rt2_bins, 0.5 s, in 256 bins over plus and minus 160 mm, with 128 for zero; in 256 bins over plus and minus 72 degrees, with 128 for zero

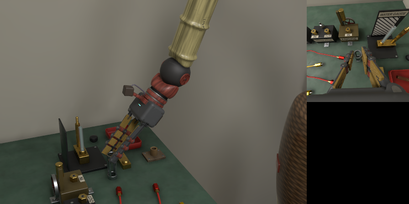R 650 111 80, 53 37 -76, 57 -82 -1, 27. Camera 369 988 654, 18 -89 -42, -98 -20 1

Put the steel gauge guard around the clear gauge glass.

0 128 128 143 128 128 128 213
